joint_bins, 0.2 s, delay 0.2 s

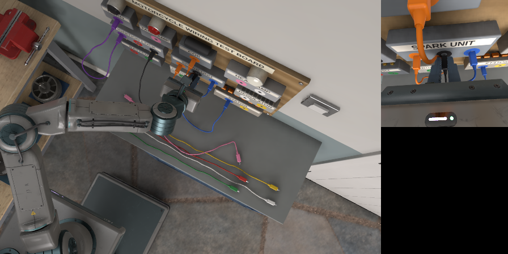R joints -38 57 -81 108 113 57 -85, 689 -122 238, 76 -2 -65, -2 -100 1, 11. Torso joints 615. Base. Camera 398 -256 1335, 14 7 -99, 45 -89 0

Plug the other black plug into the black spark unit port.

130 132 128 122 129 129 132 0 127 128 128 128
